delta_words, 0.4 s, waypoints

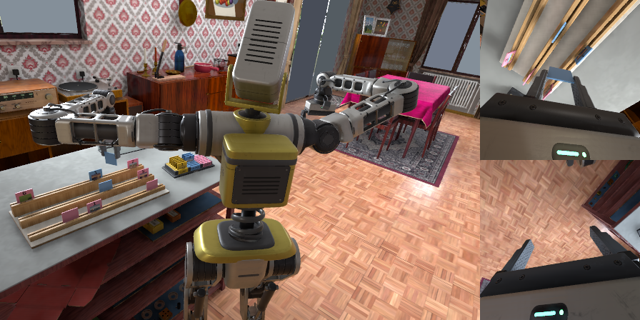R 352 414 1164, 0 100 0, -98 0 -19, 110. L -430 532 1022, 4 100 -1, -96 4 29, 47. Base. Camera 684, 5 44 89, 99 -10 0

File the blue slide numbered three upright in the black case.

R right 0 L right 38 away 31 tipnear 1 cw 18 tipright 1 close 5 B500500500
